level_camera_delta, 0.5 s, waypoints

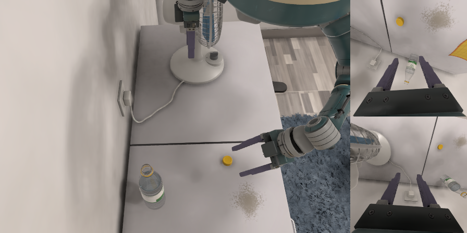R 7 655 703, -2 100 -4, 5 -4 -100, 46. L 129 788 409, -67 74 11, 23 35 -91, 58. Camera 1813, -5 82 58, 100 6 0

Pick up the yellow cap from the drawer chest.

R497524483503452500500 L513561537592417506500
